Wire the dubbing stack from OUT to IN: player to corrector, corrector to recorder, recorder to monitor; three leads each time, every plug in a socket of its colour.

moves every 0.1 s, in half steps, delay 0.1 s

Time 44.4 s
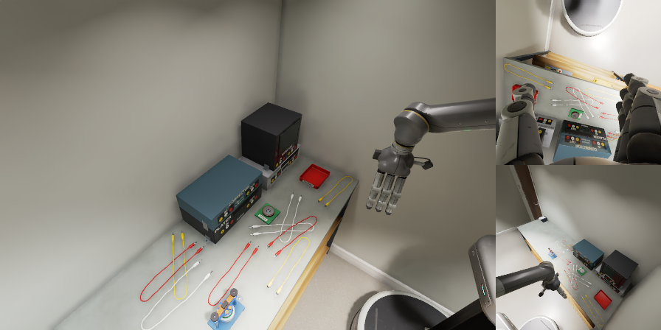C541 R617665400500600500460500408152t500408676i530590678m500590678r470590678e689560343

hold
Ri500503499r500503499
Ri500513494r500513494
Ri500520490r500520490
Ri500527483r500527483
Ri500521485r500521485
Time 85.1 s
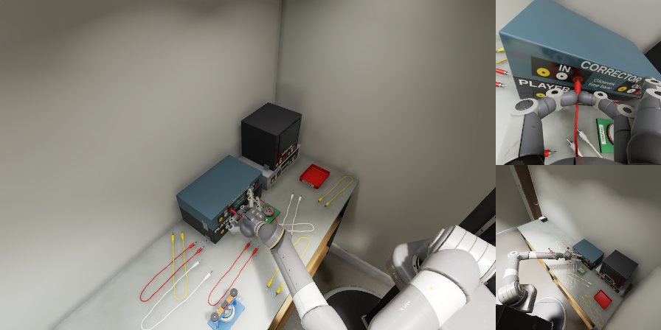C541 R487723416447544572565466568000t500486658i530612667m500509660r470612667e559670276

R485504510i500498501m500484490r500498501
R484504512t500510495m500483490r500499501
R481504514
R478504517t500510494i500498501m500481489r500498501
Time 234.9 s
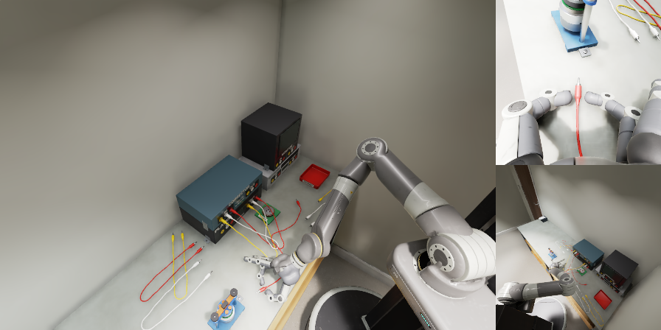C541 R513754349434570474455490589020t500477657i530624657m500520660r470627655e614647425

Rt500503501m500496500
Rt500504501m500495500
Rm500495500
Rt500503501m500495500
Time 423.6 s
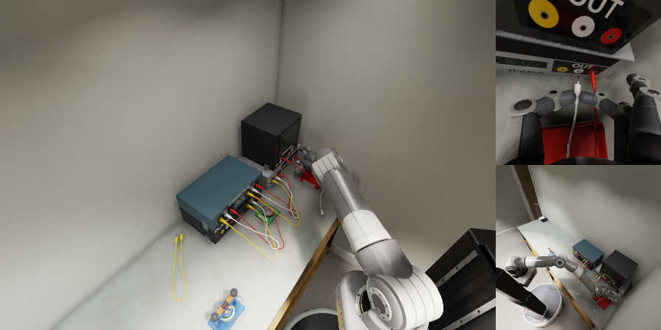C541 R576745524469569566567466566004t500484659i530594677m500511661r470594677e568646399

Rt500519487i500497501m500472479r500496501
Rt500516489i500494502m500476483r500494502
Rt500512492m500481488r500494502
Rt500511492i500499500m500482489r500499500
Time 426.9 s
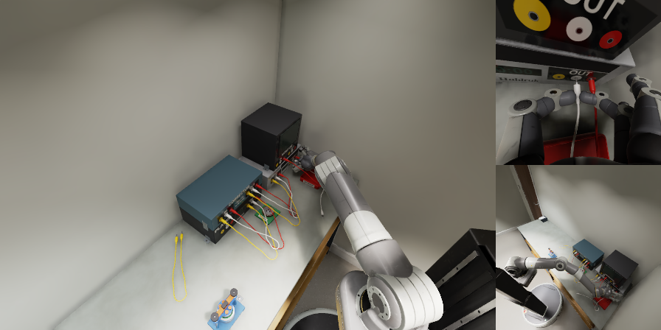C541 R574746528466563570568466565004t500484658i530594676m500512662r470594677e571649400

R484496507
R487498507
R484496507
R482496508
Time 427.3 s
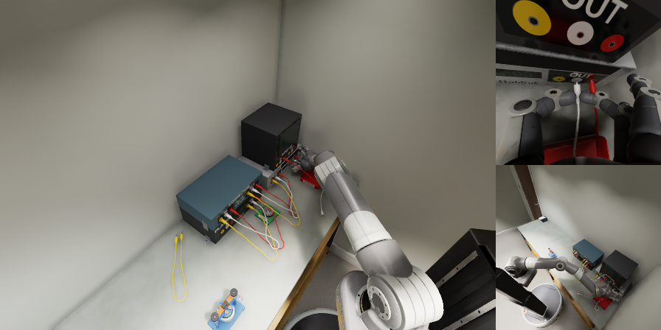C541 R573746528466563570568466564004t500484658i530595676m500512661r470595677e571650400

hold
hold
R494498503t500512493m500480487
R500500500500500500500t500500499m500499500
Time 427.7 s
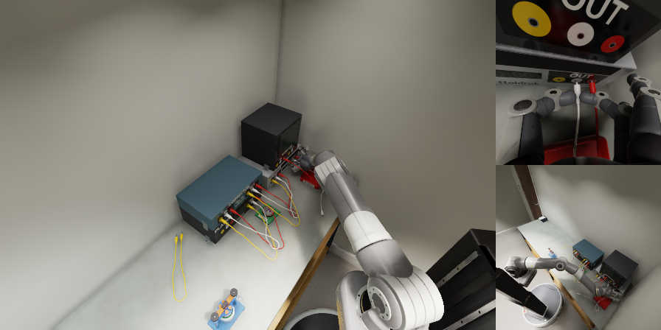C541 R573746528466563570568466564004t500484658i530595676m500512661r470595677e571649400

R504500500t500498500m500501500
R503500499t500497500m500503500
R506504497504496505500t500496500m500505500
R508506493509490509500t500494500i500509496m500508500r500508496
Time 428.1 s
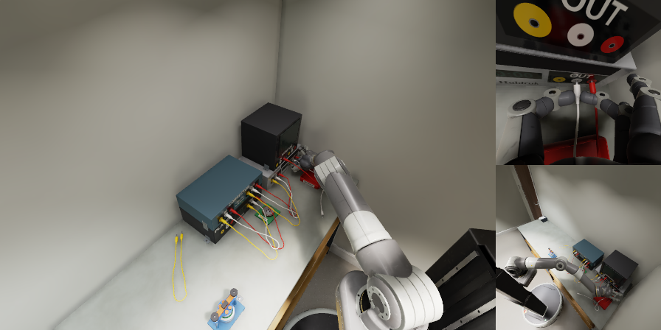C541 R573746528464562570568466565009t500482658i530595676m500514662r470595677e572650400

R516506493513486514500t500497500i500517491m500506499r500517491
R512504495515484518500i500518489m500503499r500517490
R506504497511488513500i500515490r500513491
Ri500513490r500506495
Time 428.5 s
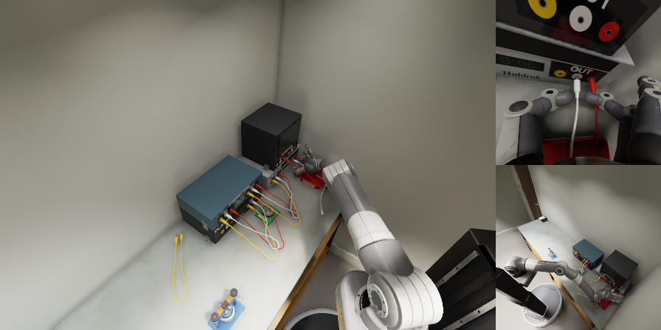C541 R575747527453552571565466568017t500479658i530611667m500519661r470611668e579654401

Ri500510492r500508494
Ri500507494r500515487
Rr500513489
hold
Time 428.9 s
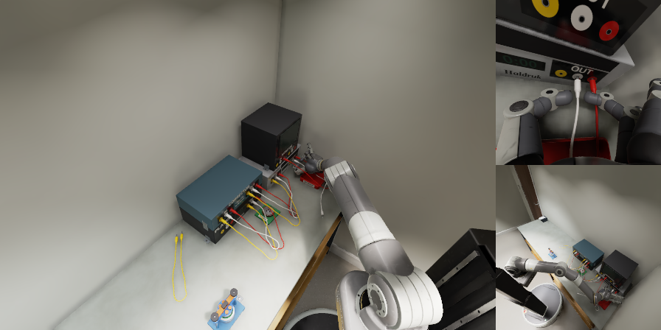C541 R575747527451551571565466569017t500479658i530624658m500519661r470619662e580655402

R503500499
Rr500507494
R503502499r500508493
R503502499r500508492
R504500500r500508492
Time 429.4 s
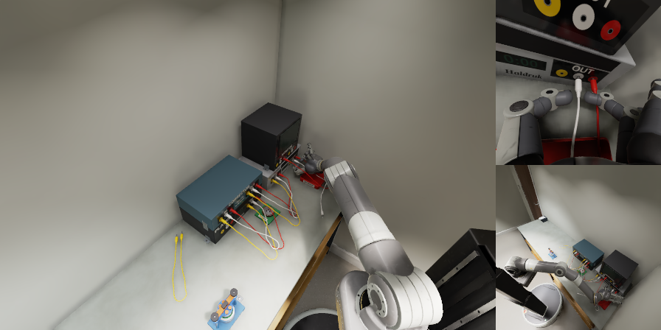C541 R575747527451551571564466569017t500479658i530624657m500519661r470620661e580655402

Rr500506494
R504498500t500505500m500494500r500505496
R503496499r500504497
R503496499t500505500m500494500
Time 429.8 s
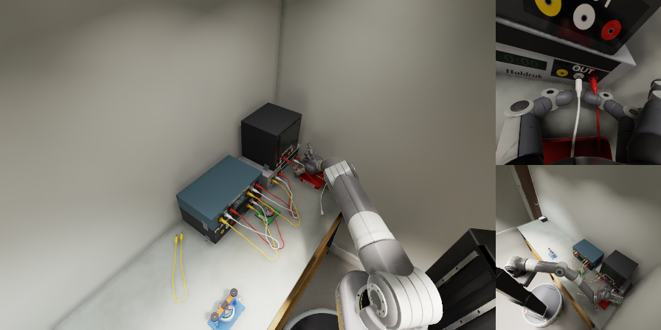C541 R575747527451551571564466569013t500481658i530624657m500517661r470621660e580655402

R503496499t500504500m500494500
Rt500504500m500494500
R502496501m500494499
Rt500504499m500499499
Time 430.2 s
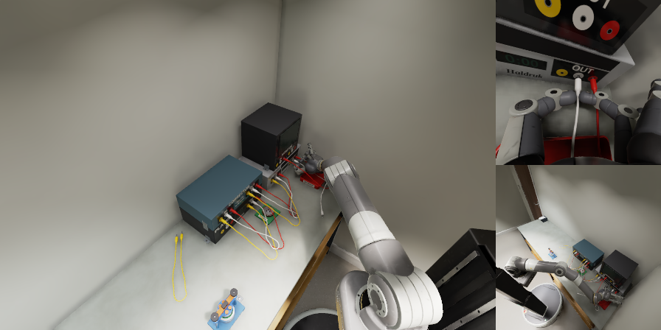C541 R575746526451551571565467569001t500486659i530624657m500510661r470621660e580654402

Rt500500499m500498499
Rt500503498i500498501m500493496r500502498
Ri500496503r500499500
R502498501i500496503r500499501
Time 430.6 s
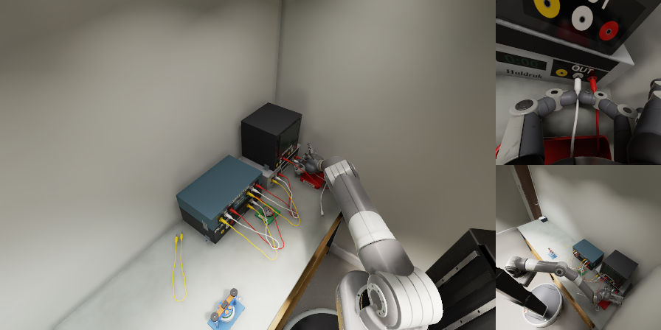C541 R575746527451551571565467568000t500486658i530623658m500509661r470620661e580654402

Rt500503498i500497503r500499501
R501498503t500504498i500497503m500493496r500498502
R498498504t500504497i500496503m500492495r500497502
R494500503t500505497m500491495r500497502
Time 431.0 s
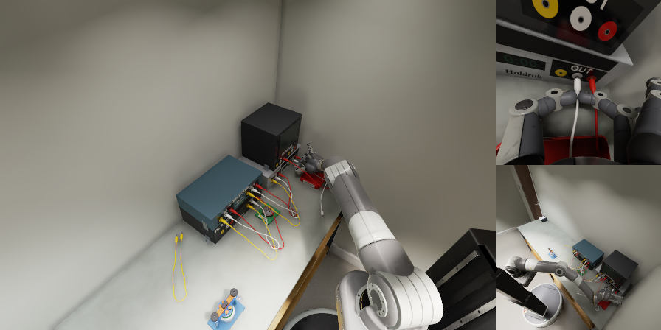C541 R576746527452551571565466568000t500486658i530618662m500509661r470618663e580654402

R486500504i500497502m500490495
R482498504t500506497m500490494r500498501
R479498505i500498502m500489494r500498501
R478500506m500488493r500498501
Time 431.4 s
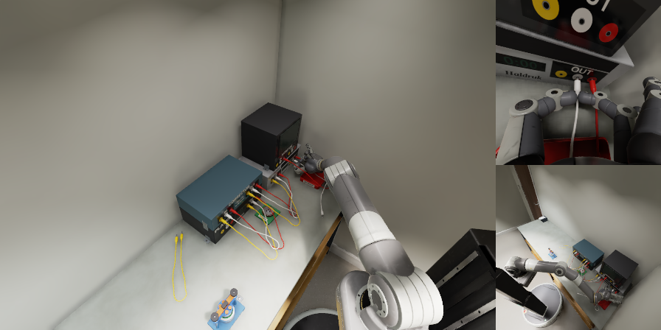C541 R575746527452551571565466568000t500486658i530615664m500509660r470615664e580654402

R477502508t500507496i500498502m500487493r500499501
R476504510
R473504512500498500500t500508496m500486492r500499502
R469504515
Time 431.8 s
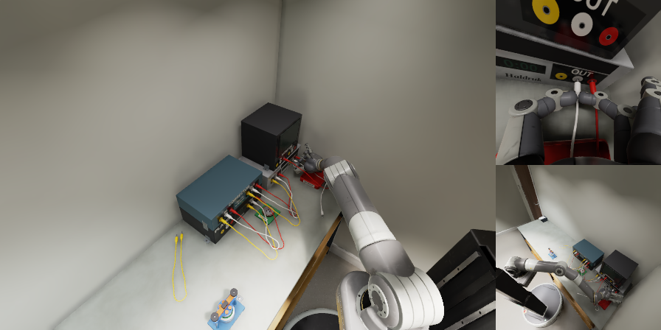C541 R574746527452551571565466568000t500486657i530614666m500510659r470614665e579654402

R467502514m500484492r500497502
R467502514t500509496m500483492r500501499
hold
Rt500510496m500482491r500499500
hold
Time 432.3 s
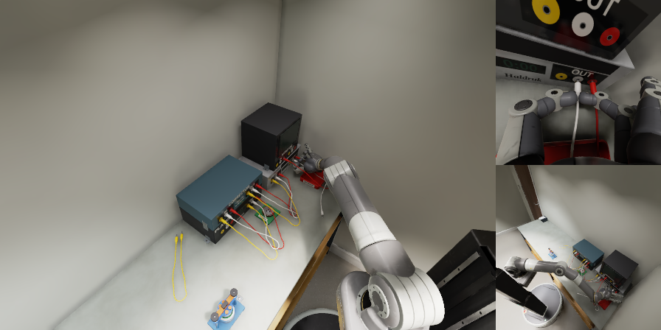C541 R574746527453552571565466568001t500486656i530613666m500510659r470613666e579654402

R474502511i500499500m500480490r500496502
R481502506t500511495i500499501r500497502
R487502502i500498501m500479489r500497502
R494502503
R495502504t500512493i500499500m500477487r500498501
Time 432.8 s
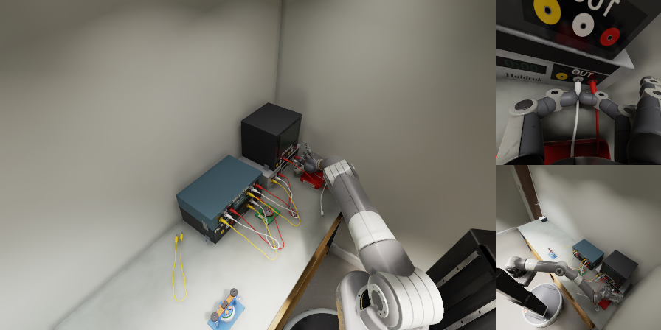C541 R574746527452551571565466568000t500487657i530611668m500510660r470608669e580654402

Ri500497502m500477486r500498501
R492502507t500513492i500495503m500477485r500498501
R484502507
R478502511t500514491i500496502m500476484r500498501
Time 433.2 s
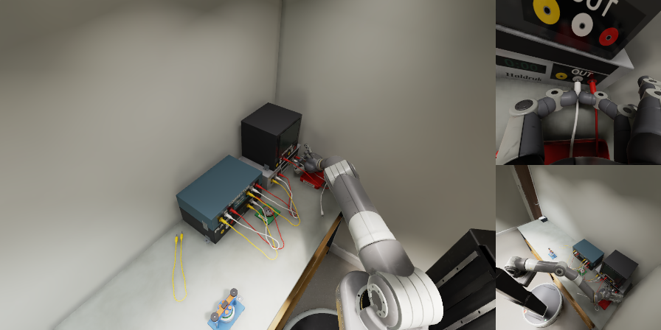C541 R574745527452551571564466569000t500486657i530607670m500510660r470606670e580654402

R473500515m500475483
R469500519
R463500521t500515491i500498501m500474482r500498501
R462500520
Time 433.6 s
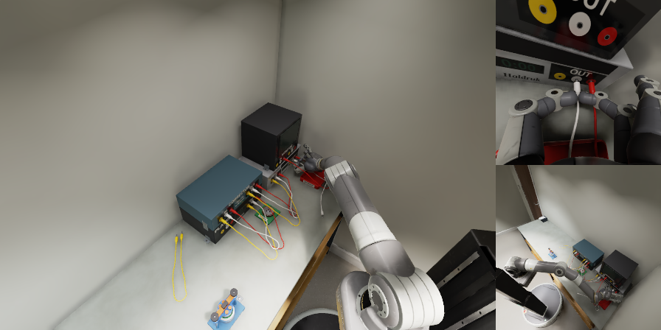C541 R574746528452552571565466568000t500486656i530605671m500510660r470605671e580655402

R460500519
Ri500499501m500473483r500498501
hold
hold
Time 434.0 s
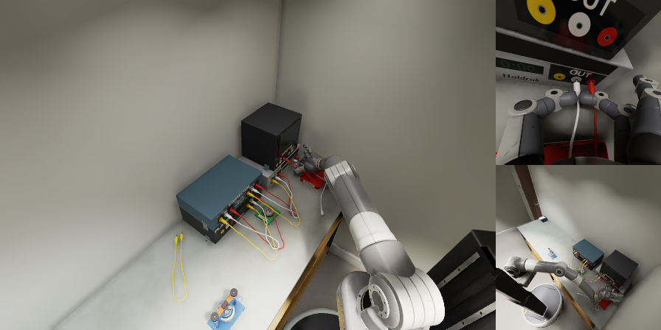C541 R574746528453552571565466568001t500486656i530603672m500510659r470603672e580655402

R454500518
R449500518
R451498519
R464504517
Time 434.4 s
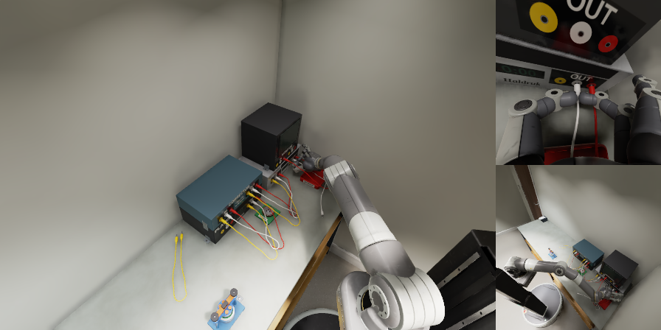C541 R570744529452551571565466568000t500489654i530605671m500505656r470602672e579655401

R482510515i500497502r500499501
R499512506t500514492i500493504
R502512501m500477484
R503514499t500514493m500478486
